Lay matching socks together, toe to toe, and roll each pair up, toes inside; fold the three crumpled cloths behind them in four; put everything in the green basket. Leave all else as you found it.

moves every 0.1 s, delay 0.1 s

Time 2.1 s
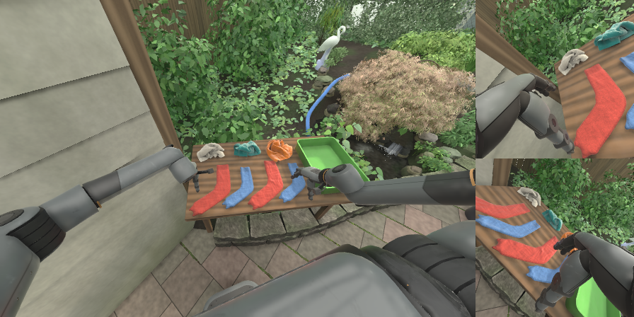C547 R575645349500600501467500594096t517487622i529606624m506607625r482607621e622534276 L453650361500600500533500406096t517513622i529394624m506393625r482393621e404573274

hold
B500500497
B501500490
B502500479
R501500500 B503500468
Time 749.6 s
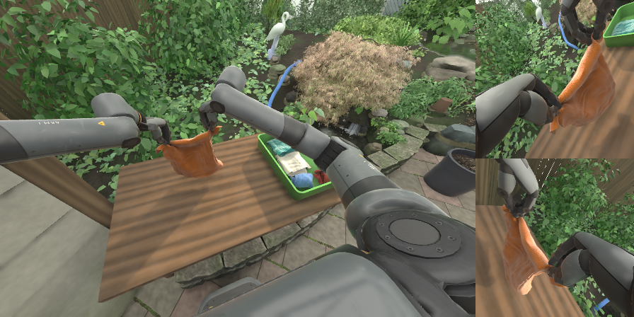C547 R477590382500600500426500568001t518542622i525559624m506559624r487554621e569572324 L433597366501600500485500401000t516451620i524445624m506444623r487448621e393520264

hold
hold
hold
hold
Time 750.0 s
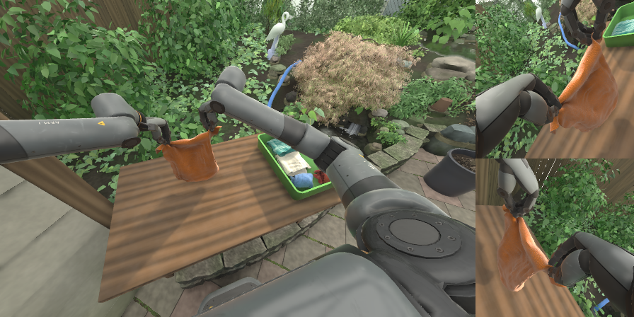C547 R477590382500600500426500568001t518542622i525559624m506559624r487554621e569572324 L433597366501600500485500401000t516451620i524445624m506444623r487448621e393520264

hold
hold
hold
hold
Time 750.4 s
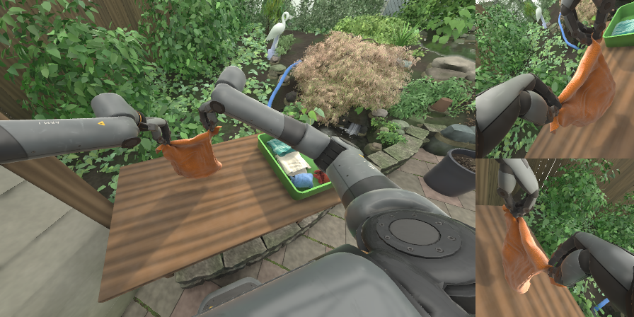C547 R477590382500600500426500568001t518542622i525559624m506559624r487554621e569572324 L433598366501600500485500401000t516451620i524445624m506444623r487448621e393520264

hold
hold
hold
hold
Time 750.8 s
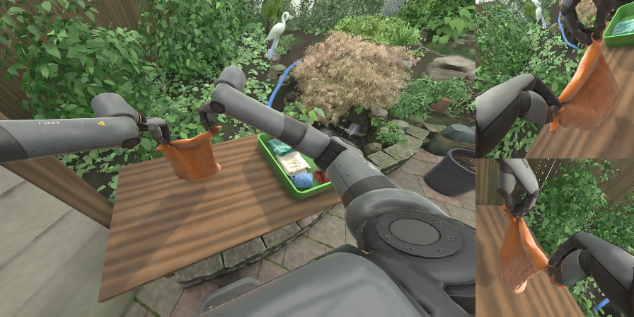C547 R477590382500600500426500568001t518542622i525559624m506559624r487554621e569572324 L433598366501600500485500401000t516451620i524445624m506444623r487448621e393520264

hold
hold
hold
hold
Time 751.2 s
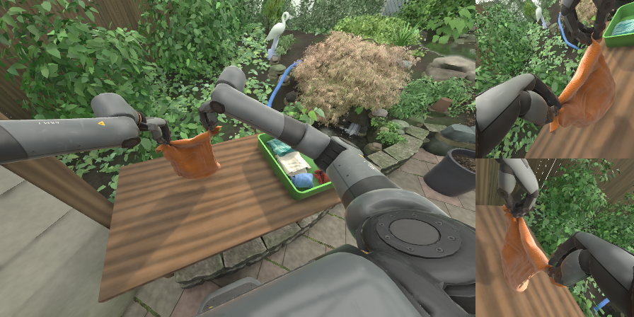C547 R477590382500600500426500568001t518542622i525559624m506559624r487554621e569572324 L433598366501600500485500401000t516451620i524445624m506444623r487448621e393520264

hold
hold
hold
R499503504501500501500 L498503504
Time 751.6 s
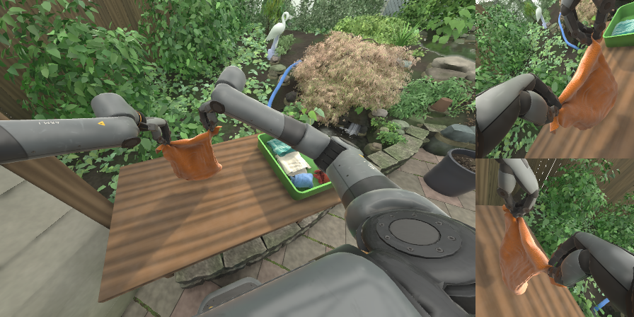C547 R477590382500600500426500568001t518542622i525559624m506559624r487554621e569572324 L433598366501600500485500401000t516451620i524445624m506444623r487448621e393520264

R497506508502499501500 L496507508501501500500
R494510512502499501500 L494510512502501501500
R493510515503499501500 L493511515503501501500
R493511515503499501500 L493512515504501501500
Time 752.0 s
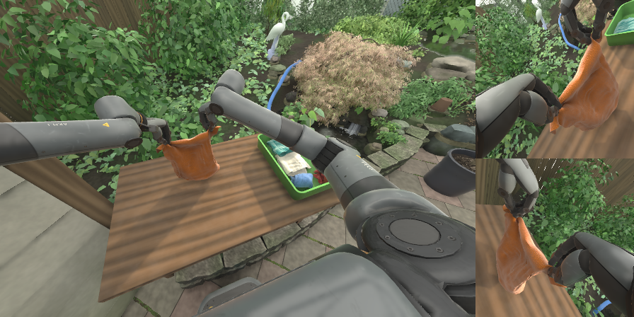C547 R475593386499600502426498567001t518542622i525559624m506559624r487554621e568573324 L431601370500600502484502401000t516451620i524445624m506444623r487448621e393522266

R494512514503499501500 L494513513503501501500
R495512510 L495513510502502501500
R497512506502499501500 L496512507502502501500
R499511502501498501500 L498511503
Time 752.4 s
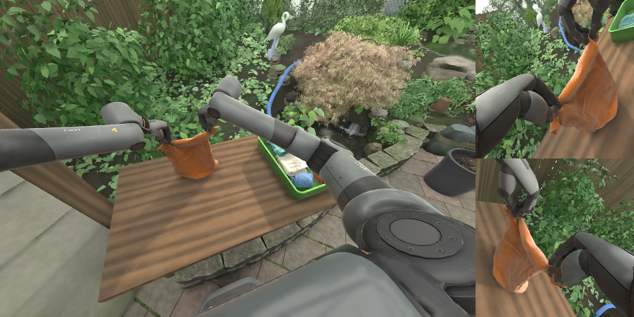C547 R473598391498600506425495566001t518542622i525560624m506559624r487554621e565574324 L429606376499600506481505402000t516451620i524445624m506444623r487448621e395527269

R501511497500498500500 L500511498500501500500
R503510493 L501510495500501500500
R504510490501499500500 L502509493501502500500
R504510489501498500500 L502509492e498500498
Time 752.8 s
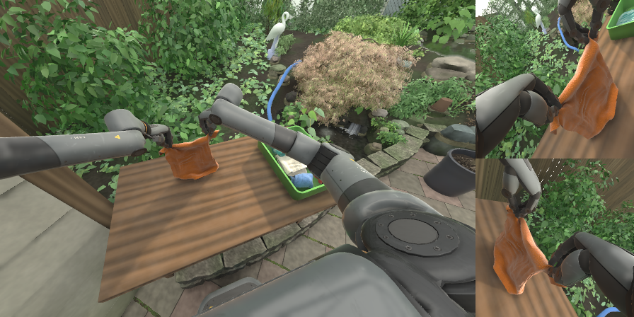C547 R473603390497600506423494564001t518542622i525560624m506559624r487554621e566577323 L429611375498600506480506402000t516451620i524445624m506444623r487448621e394530270

R504510488500498500500 L503509492500501500500e498501498
R505510487499498500500 L503508491499502500500
R505510486 L503508489
R505509485499498499500 L504507487500502500500
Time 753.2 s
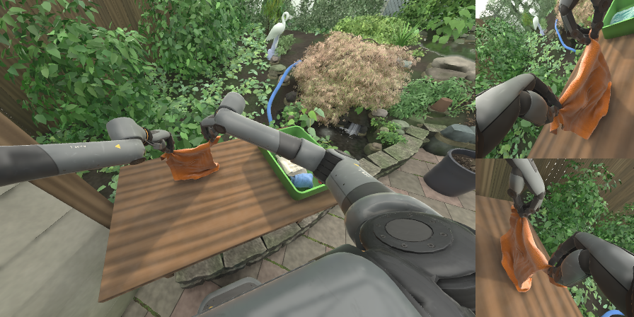C547 R475608384497600506422494562001t518542622i525560624m506559624r487554621e570580320 L430615371499600506477506403000t516451620i524445624m506444623r487448621e393531269

R506508484499498499500 L505507485499502500500
R506508483499498500500e513502494 L505507484499502500500
R506507482499498500500 L506507484499502500500
R507508481499498499500 L506507483499502499500
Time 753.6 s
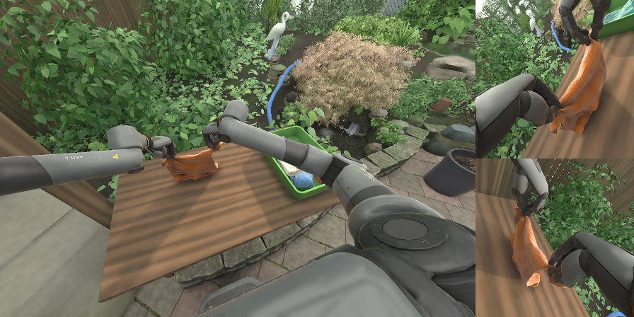C547 R478612377498600505420495560001t518542622i525560624m506559624r487554621e575582318 L432618365499600505474505403000t516451620i524445624m506444623r487448621e390533266

R507509481498498499500 L506507483499502499500
R507509482498498499500 L506508482498502500500
R506509482499498500500 L505508483
R506510482499498500500 L505509484499502500500
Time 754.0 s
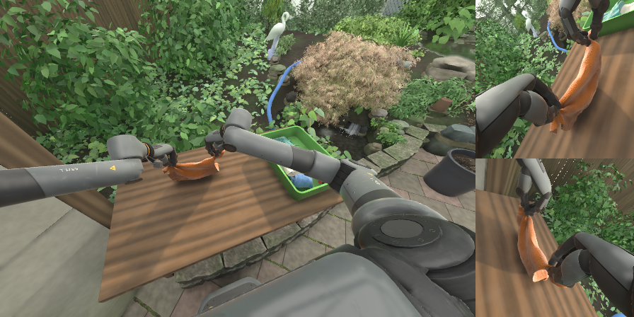C547 R481616369499600503418497557001t518542622i525560624m506559624r487554621e580583314 L435622357499600503472503404000t516451620i524445624m506444623r487448621e388535262

R506511482499498499500 L505510484499502499500
R506512483499498499500 L505510485499502499500
R506512483498497500500 L506510485499503500500
R506513483498497500500 L506511484499503500500
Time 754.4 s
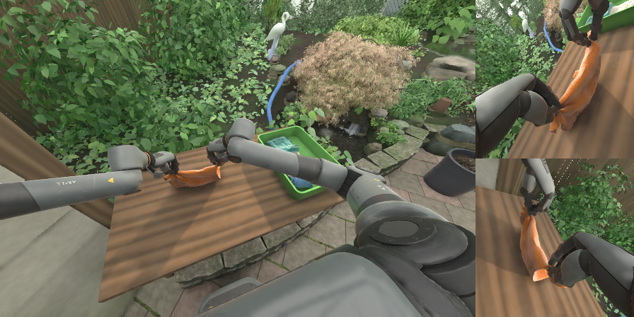C547 R483621362499600502416498555001t518542622i525560624m506559624r487554621e584586310 L437626350500600502469502405000t516451620i524445624m506444623r487448621e385537259

R507513483499498499500 L505511484498502499500
R506513482499498499500 L505511485
R506513483499498500500 L505512485499502500500
R506513483 L505512485e497506495
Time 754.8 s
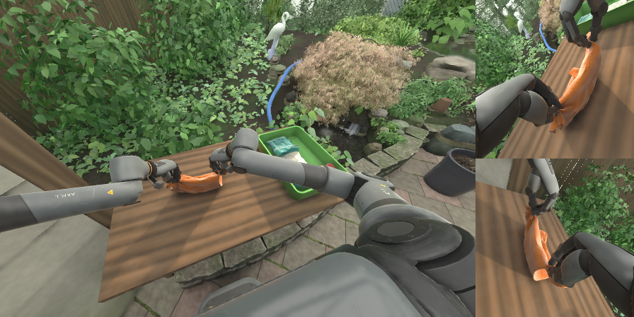C547 R486626354500600500415500552001t518542622i525560624m506559624r487554621e588587306 L439631343501600500466500406000t516451620i524445624m506445623r487448621e384540256

R506513483499499500500 L505511485e496505494
R506513484 L505511485
R506513483 L505511485
R506514482 L505512484
